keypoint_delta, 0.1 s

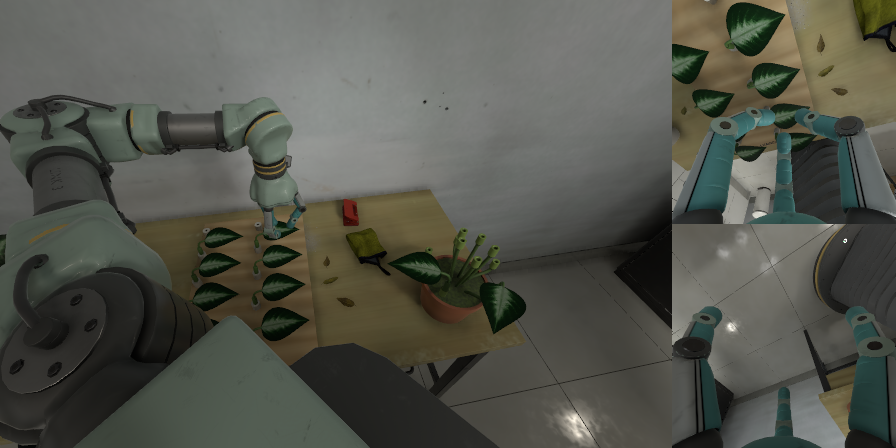R 477 500 -182, 0 100 0, -65 0 76, 142, tips 0 -82 147, 71 41 147, -71 41 147. L -129 468 442, -3 100 -1, 94 3 33, 27, tips 0 23 146, 18 -10 146, -18 -10 146. Base. Head 40 46. Camera 700, 0 72 69, 100 0 0

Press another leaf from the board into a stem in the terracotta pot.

R500500500 L432523520497500510496499490t500499500i502499501m498499501 B500500500
